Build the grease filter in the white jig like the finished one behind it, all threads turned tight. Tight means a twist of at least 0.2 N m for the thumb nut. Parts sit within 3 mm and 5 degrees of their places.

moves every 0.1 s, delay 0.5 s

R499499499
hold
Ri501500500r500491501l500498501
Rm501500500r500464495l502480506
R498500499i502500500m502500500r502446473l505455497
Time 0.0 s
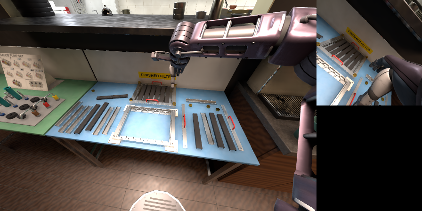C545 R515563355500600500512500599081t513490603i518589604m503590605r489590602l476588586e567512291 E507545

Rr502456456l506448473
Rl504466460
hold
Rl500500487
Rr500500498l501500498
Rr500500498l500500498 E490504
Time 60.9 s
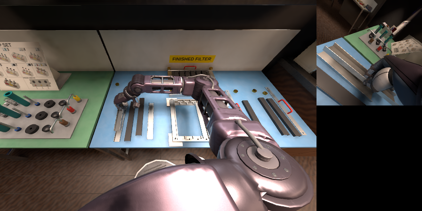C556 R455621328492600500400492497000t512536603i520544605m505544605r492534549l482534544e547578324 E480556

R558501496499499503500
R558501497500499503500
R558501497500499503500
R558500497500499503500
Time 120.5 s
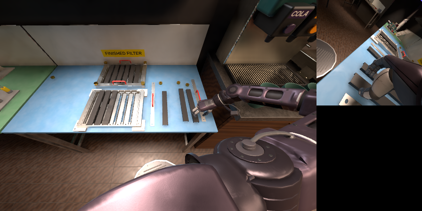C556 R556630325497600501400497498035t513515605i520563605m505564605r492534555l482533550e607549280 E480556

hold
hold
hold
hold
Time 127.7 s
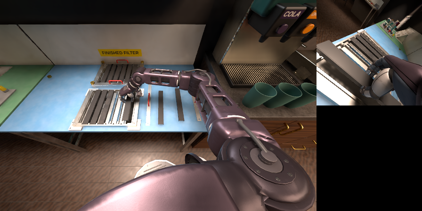C556 R453627345500600499400500499027t512519604i520559605m505559605r491536547l482535543e540574327 E480556

R500503499501500500500
R500507500502500500500
R500509499
R500509499
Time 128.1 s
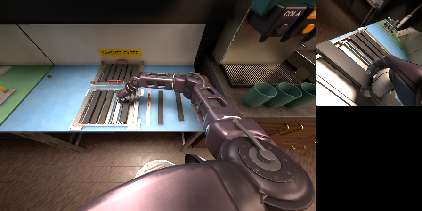C556 R450631345500600500400500499027t512519605i520559605m505559605r491536547l482535543e535577326 E480556

R500509499
R499509499
R499506498
hold
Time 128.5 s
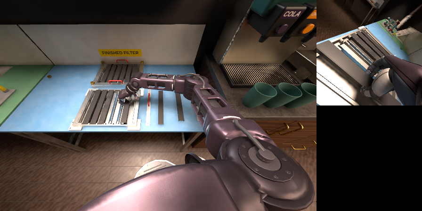C556 R451633345499600501400499499027t512519605i520559605m505559605r491536547l482535543e536578325 E480556

hold
R500499499
hold
Rt501508499i500496500m500496499
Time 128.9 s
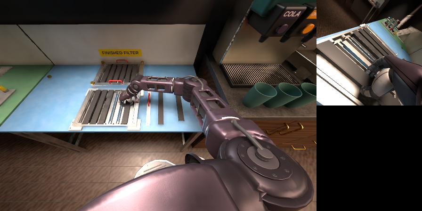C556 R451637345499600501400499499027t512519605i520559605m505559605r491536547l482535543e535580325 E480556

Rt499500500i500499500m500499500
Rt500498500i500502500m500502500
R499500499t500496500i500504500m500504500
hold
Ri500502500
Rr500499503l500499502
Rl500499504
Rr500498504l500498504
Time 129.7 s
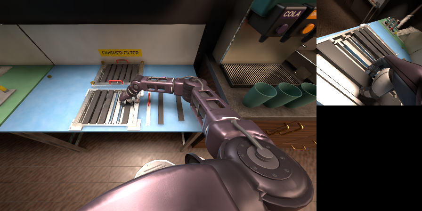C556 R451637345499600501400499499030t512518605i520560605m505560606r491536547l482535543e535580325 E480556

Rr500499505l500500502
R500496499l500500501
R500489499r500501503l501500501
R502481499r500500502
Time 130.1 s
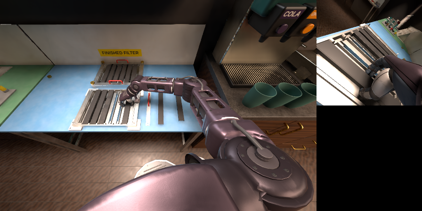C556 R451637345499600501400499499036t512515605i520563605m505564606r491535548l482534543e535580325 E480556

R505475499l501500501
R519478499l500500501e521484505
R537487500l500500501e537489501
R551496500l500500502e548495495
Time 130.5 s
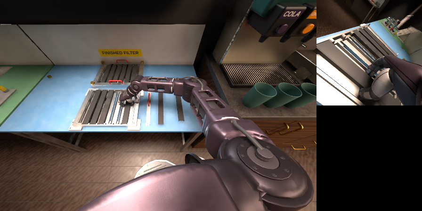C556 R451637345499600501400499499036t512515605i520563605m505564606r491534553l481533547e535580325 E480556

R557499501e551497490
R557500501e549495487
R556501500499501499500e547494485
R556500501
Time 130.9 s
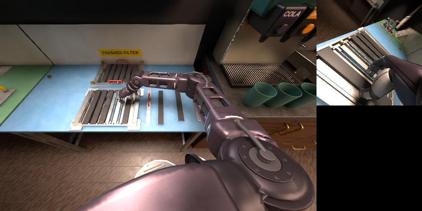C556 R454628345499600502400499499036t512515605i520563605m505564606r492534555l482533548e540575326 E480556

R556500501
R548505501499500500500
R534515500
R519517500
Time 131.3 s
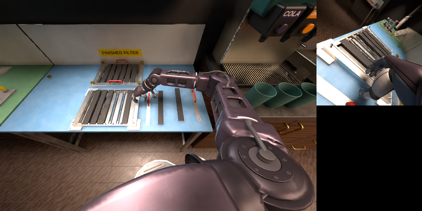C556 R476627346499600502400499499036t512515605i520563605m505564606r492534555l482533550e559573323 E480556

R507510499
hold
hold
hold
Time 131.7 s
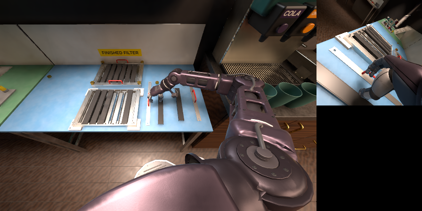C556 R498628347499600501400499500036t512515605i520563605m505564606r492534555l482533550e576570316 E480556

R499507499t501498500i500502500m500502500
R499515499500500499500
R499518499
R499515499
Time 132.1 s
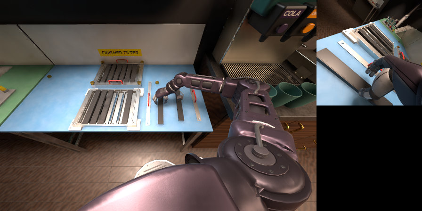C556 R503632347499600500400499500036t512515605i520563605m505564606r492534555l482533550e579572313 E480556

R500509499
hold
R499500499
hold
hold
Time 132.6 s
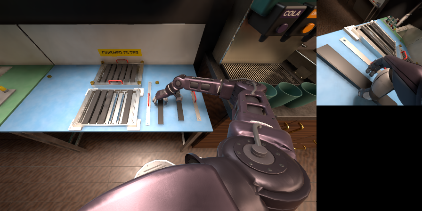C556 R503637347500600500400500500040t513513605i520565605m505565606r492534555l482533550e578574314 E480556

Rt500506500i500495500m500494500
hold
Rt500506500m500494500
Rt500506499i500495500m500494499
Rt500500499m500499499
Rt500503499i500499500m500498499
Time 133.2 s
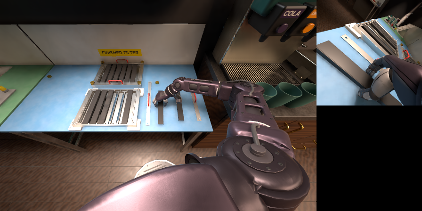C556 R503640347500600500400500500040t513513605i520565605m505566606r492534555l482533550e577575313 E480556

Rt500509498i500498499m500496498r500500499l500500499
Rt501516497i499496499m500493498r500500497l501500498
Rt501517496i499494498m500492498
Rl501500498
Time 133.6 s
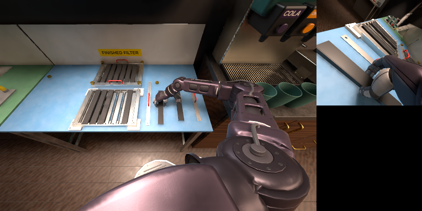C556 R503640347500600500400500500029t513518605i520560605m505560606r492534555l482533550e577575313 E480556

Ri500493499r500500498l501500498
Rr500500498
R499494499r500500498l500500498
R499485499
R497473500i499493498r500500498l500500498
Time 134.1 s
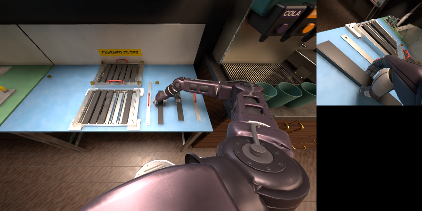C556 R503640347500600500400500500028t513520604i520560605m506559605r492534553l482533548e577575313 E480556

R493462499e503482504
R480464499e492486510
R462478498r500501498l500501499e477495516
R447491498e464504520
R442497498e457507520
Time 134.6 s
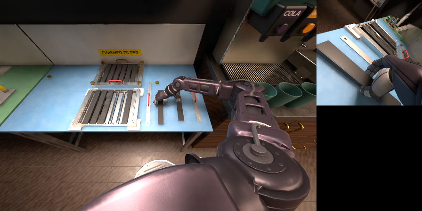C556 R503637347500600500400500500027t513520604i520560605m506560605r492533551l482533546e578574313 E480556

R441499498e454506518
R442499498500500501500e452503516
R442499497r500501499l500501499e451504512
R443498497e449504509
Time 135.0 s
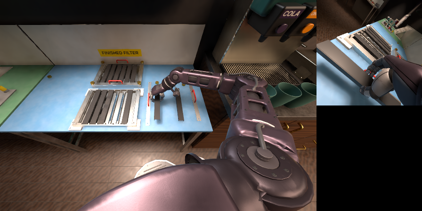C556 R495625347500600500400500500027t513520604i520559605m506559605r492533549l482533544e574570317 E480556

R443499497e448504505
R443500498e446503502
R452506498501499501500t502515496r499501500e453505498
R467516498
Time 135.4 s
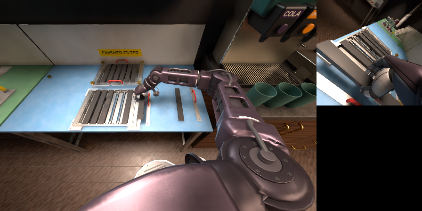C556 R472625346500600499400500500027t513520604i520559605m506559605r492534548l482534544e556572325 E480556

R483519498
R494511499
hold
hold
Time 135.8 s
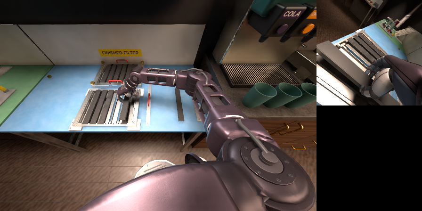C556 R449625346500600499400500500027t513520604i520559605m506559605r492535547l482535543e534573327 E480556

hold
R499500499501500500500
R499501498502499501500
R500503498502498501500
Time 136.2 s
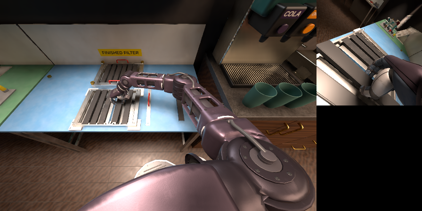C556 R440631345500600500400500499027t514520604i520560605m506559605r491536547l482535543e524576325 E480556

R500504498
R500506499501500500500
R500508498
R500509499
R499508499
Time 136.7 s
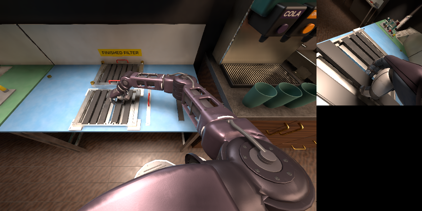C556 R439631345499600501400499499027t514520604i520560605m506559605r491536547l482535543e525577325 E480556

R499504499
hold
hold
R500500499t500511498i499495499m499494498
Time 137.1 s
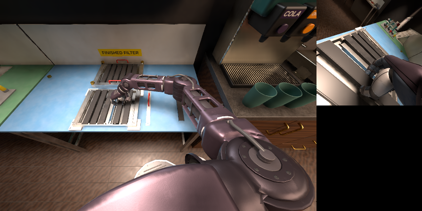C556 R440634345498600503400498498027t514520604i520560605m506559605r491536547l482535543e525578324 E480556

Rt500504500i500498500m500498500
Rt500499500i500501500m500501500
Rt500497500i500503500m500503500
Ri500503500m500503500
hold
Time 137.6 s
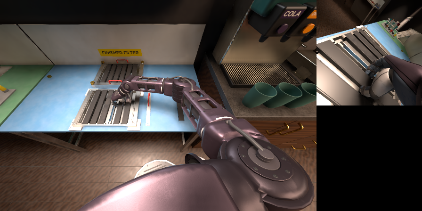C556 R440636345498600503400498498027t514520604i520559605m506559605r491536547l482535543e524580324 E480556

Rt500498500
hold
Rt500497500
hold
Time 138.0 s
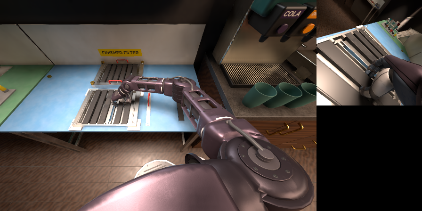C556 R440636345498600503400498498031t513518605i520561605m506561606r491536547l482535543e524580324 E480556

R500498499
R500493498
R502486499t501497500
R509482499t500498500m500501500r500499501l500500501
R519481500t499500500r500499504l500500502
R536488502t499501500r500499503l500499503
R550495504m500500499r500499506l501498505e548494502
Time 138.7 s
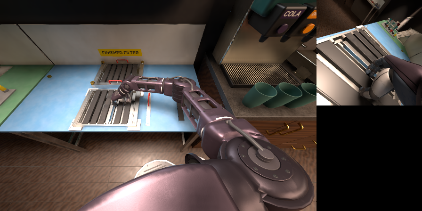C556 R440636345498600502400498498034t513517604i520563605m506563606r491536547l482535543e524580324 E480556

R558499504499500500500l500499503e554495498
R559499503e554495494
R558500503r500500502l500500501e551496490
R557500503499500499500e548495487
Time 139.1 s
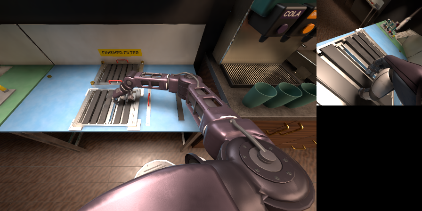C556 R445629346498600503400498498036t513514604i520563605m506564606r491535549l481535544e530577326 E480556

R558500503e546494485
R559500503l501500501e545493482
R558500504499501500500
R558499504
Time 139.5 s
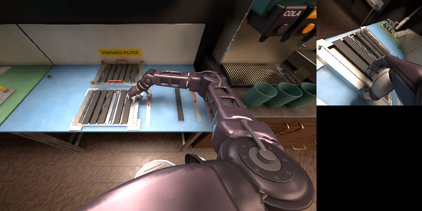C556 R468628348498600502400498498036t513515604i520563605m506563605r491534554l481534548e550574325 E480556

R558500503
R558499504499500499500l500499501
R558500504
R555501504
